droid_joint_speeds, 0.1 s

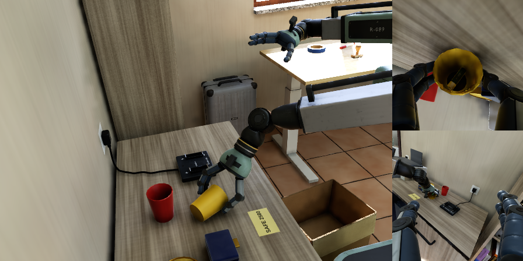R joints 73 81 69 84 -104 -30, 398 -505 299, 85 52 -7, 51 -79 33, 126, tips 0 -75 146, 12 74 147, -12 74 147. L joints -34 74 216 -39 -52 -3, 713 -124 35, 63 18 -76, -50 84 -21, 65, tips 0 43 145, 12 -39 146, -12 -40 147. Torso joints 645. Camera 839 504 621, -13 -86 -50, -97 20 -9

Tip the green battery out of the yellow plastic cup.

[0.00, 0.00, 0.001, 0.00, 0.00, 0.00, 0.00, 0.000, 0.000, 0.000, 0.000, 0.000, 0.000, 0.000, 0.000, 0.000, -0.04, 0.05, 0.054, -0.01, -0.33, -0.26, 0.48, 0.000, 0.000, 0.000, 0.000, 0.000, 0.000, 0.000, 0.000, 0.000, 0.000]
